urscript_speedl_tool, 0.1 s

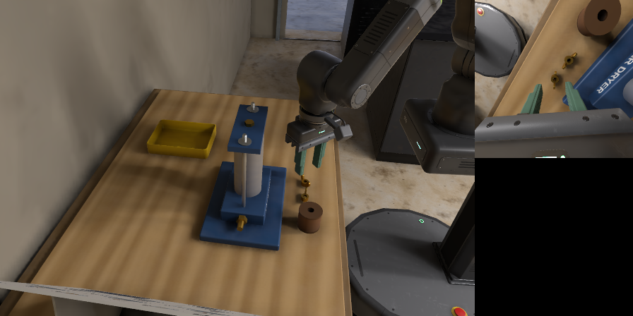R 160 537 645, 0 100 0, -86 1 -51, 40. Base. Camera 1408, 0 62 78, 100 0 0

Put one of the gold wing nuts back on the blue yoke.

speedl(in_tool([-0.001, 0.000, 0.040, 0.00, 0.00, 0.35]), a=5)
rq_move(163)
set_base([0.000, 0.000, 0.00])
